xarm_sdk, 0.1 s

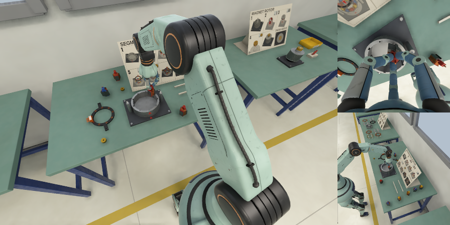R 604 99 136, 1 0 -100, -83 -56 -1, 8, tips 0 -9 145, 12 6 146, -13 6 147. Base. Camera 36 187 698, 53 -18 -83, -32 -95 0
arm.set_servo_cartesian([604.2, 98.8, 136.4, -179.7, -0.4, -56.2])
arm.set_gripper_position(50)
arm.move_thumb(0.0, -8.8, 145.4)
arm.move_index(12.4, 5.8, 146.3)
arm.move_middle(-12.9, 6.0, 146.5)
base.move(0.0, 0.0, 0.0)

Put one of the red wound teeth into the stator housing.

arm.set_servo_cartesian([604.2, 98.8, 135.4, -179.7, -0.3, -56.2])
arm.set_gripper_position(0)
arm.move_thumb(0.0, 1.0, 140.0)
arm.move_index(-6.5, 0.6, 136.3)
arm.move_middle(6.1, -0.3, 135.6)
